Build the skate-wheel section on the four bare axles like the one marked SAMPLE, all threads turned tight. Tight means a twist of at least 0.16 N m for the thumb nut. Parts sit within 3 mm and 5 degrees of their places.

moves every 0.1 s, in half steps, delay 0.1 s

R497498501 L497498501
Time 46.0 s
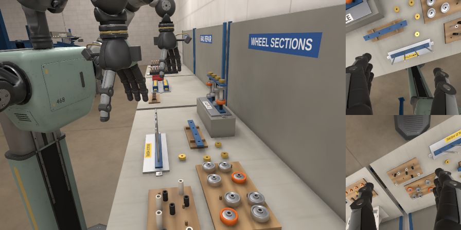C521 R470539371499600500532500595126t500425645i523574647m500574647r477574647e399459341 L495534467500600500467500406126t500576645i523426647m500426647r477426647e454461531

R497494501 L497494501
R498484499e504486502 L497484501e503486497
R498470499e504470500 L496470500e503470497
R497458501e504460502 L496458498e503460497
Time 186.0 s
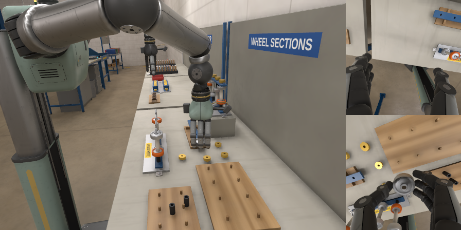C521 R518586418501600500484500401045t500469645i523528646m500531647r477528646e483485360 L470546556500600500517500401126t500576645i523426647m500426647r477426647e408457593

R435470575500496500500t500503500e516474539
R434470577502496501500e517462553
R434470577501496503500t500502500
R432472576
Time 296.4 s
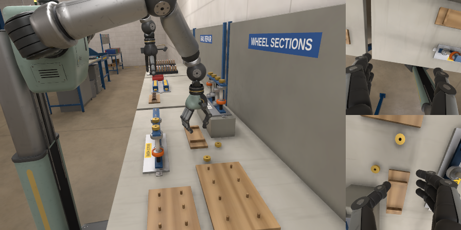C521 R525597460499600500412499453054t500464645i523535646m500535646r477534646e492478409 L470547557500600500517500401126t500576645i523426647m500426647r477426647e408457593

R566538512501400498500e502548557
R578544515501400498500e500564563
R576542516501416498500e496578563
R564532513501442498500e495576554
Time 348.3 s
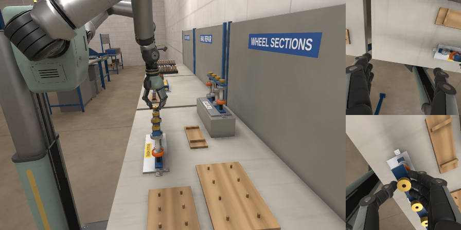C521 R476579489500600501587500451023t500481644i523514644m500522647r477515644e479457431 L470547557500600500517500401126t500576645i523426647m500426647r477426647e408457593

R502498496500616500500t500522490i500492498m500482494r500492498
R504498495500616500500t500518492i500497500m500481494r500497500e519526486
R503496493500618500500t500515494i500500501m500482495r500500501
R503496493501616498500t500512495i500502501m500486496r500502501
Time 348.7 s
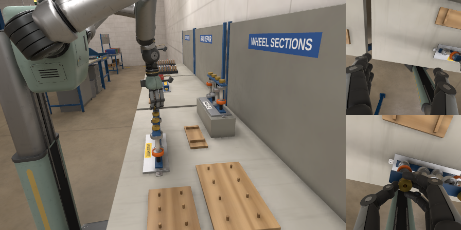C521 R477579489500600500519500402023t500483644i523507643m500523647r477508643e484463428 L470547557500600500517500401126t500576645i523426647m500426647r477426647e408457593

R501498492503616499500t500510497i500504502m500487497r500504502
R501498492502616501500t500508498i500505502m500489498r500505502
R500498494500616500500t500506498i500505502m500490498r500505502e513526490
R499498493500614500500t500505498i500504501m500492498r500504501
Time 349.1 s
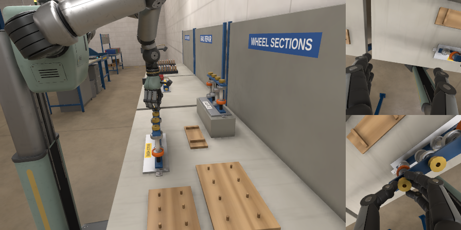C521 R477579489500600500437500422024t500481645i523512645m500522648r477512645e487470424 L470547557500600500517500401126t500576645i523426647m500426647r477426647e408457593

R499498493500616500500t500503499i500504501m500493498r500504501e507516494
R500500494500616500500t500503499m500494498
R500500494500616500500t500504499m500493498
R498498495503616499500t500506498m500491497e509528493
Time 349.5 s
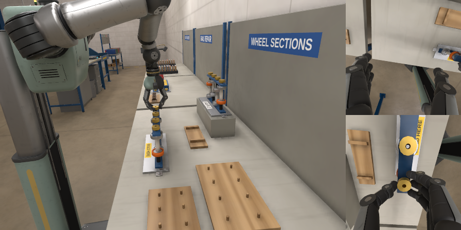C521 R477579488500600500400500498024t500480645i523515646m500522647r477516646e489475422 L470547557500600500517500401126t500576645i523426647m500426647r477426647e408457593

R498498495501616498500t500508497i500499499r500499499
R498500495500614500500m500490497e504516500
R498500495502614501500i500498500m500489497r500498500e497492501
R497498497502614501500t500509497i500498500m500488497r500498500
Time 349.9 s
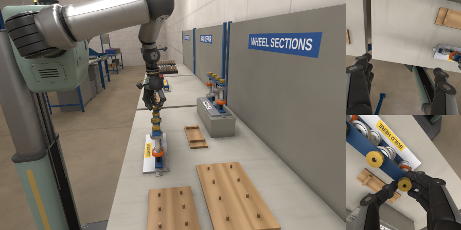C521 R477579488500600500434500576024t500481644i523514645m500522647r477515645e490477421 L470547557500600500517500401126t500576645i523426647m500426647r477426647e408457593

R497498497500614500500t500511496i500497499m500487496r500497499e499498502
R497498497500616500500t500510496i500498499r500498499e498496504
R497498497501614498500t500509497i500499500m500489497r500499500e499498502
R498498499502616501500t500507498i500501501r500501501e499498502
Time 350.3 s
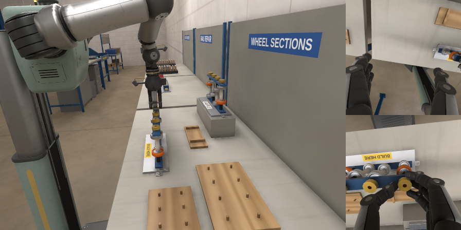C521 R477579488500600500515500599023t500482644i523512645m500522647r477513644e490477422 L470547557500600500517500401126t500576645i523426647m500426647r477426647e408457593

R498498499502608501500
R499498497500566500500t500506498m500490497
R499498497500524500500t500505498i500501500r500501500
Rt500504499i500502500m500492498r500502500
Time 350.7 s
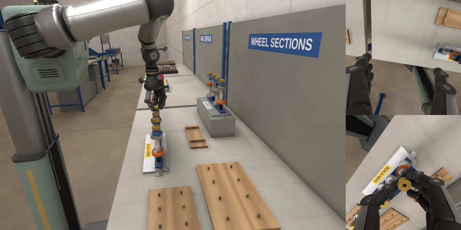C521 R477579488500600500562500578024t500481645i523513645m500522647r477514645e490479421 L470547557500600500517500401126t500576645i523426647m500426647r477426647e408457593

Rt500503499
Rt500503499m500494498
Rt500501500i500499500m500498500r500499500
R500498496500498500500t500500499i500499500m500501500r500499500
Rt500499500
R499500497501492498500i500501500m500501500r500501500
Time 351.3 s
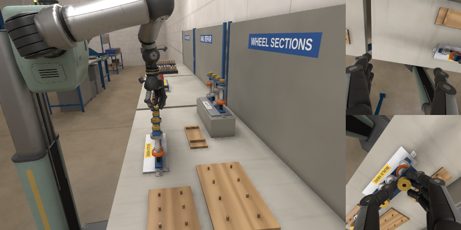C521 R477579488500600500561500579027t500479645i523514645m500524648r477514645e490478421 L470547557500600500517500401126t500576645i523426647m500426647r477426647e408457593

R499500497501464498500t500499500i500502500m500501500r500502500e495486507
R499498497500434500500t500497500i500504500m500503500r500504500
R498498499500408500500t500493500i500509501m500505500r500509501
R498498499498392499500t500494500i500509501m500503499r500509501e489472511
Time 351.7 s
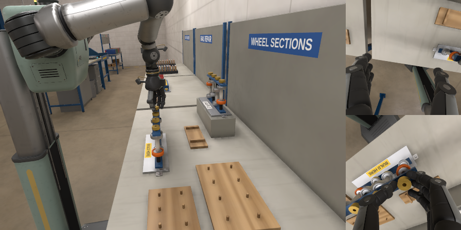C521 R477579488500600501521499598032t500477645i523518646m500526648r477518645e489475422 L470547557500600500517500401126t500576645i523426647m500426647r477426647e408457593

R499498497498384499500i500508501m500501499r500507501
R499498497500384500500m500499499
R499498497500386500500r500502500e487470512
R499498497498384499500
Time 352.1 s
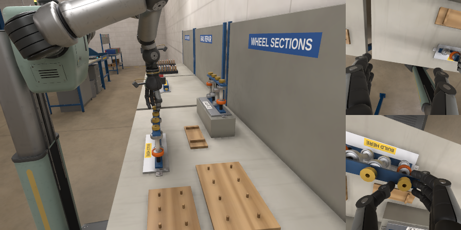C521 R477579488500600501439500579037t500473645i523525646m500527647r477525646e487468424 L470547557500600500517500401126t500576645i523426647m500426647r477426647e408457593

R498498499498384499500r500501500
R498500499500386500500e482470517
R498500499500384500500
R498498499498384499500
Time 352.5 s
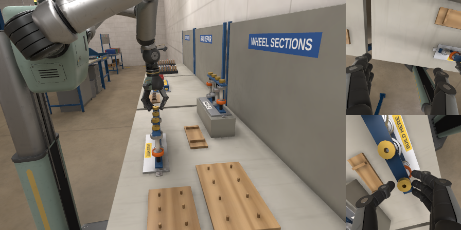C521 R477579488500600500400500503037t500473645i523525646m500527647r477525646e483461428 L470547557500600500517500401126t500576645i523426647m500426647r477426647e408457593

R498498499498384499500
R498498499500386500500e477470519
R498498499500386500500
R496498498500384500500
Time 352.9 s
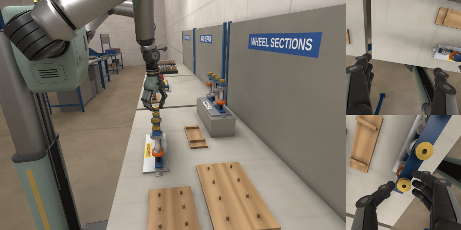C521 R478579489500600500433500425037t500473645i523525646m500527647r477525646e478455432 L470547557500600500517500401126t500576645i523426647m500426647r477426647e408457593

R496498498500386500500e492492510
R497498497500386500500e495498507
R497498497500386500500e499502502
R497498497500384500500e503506499
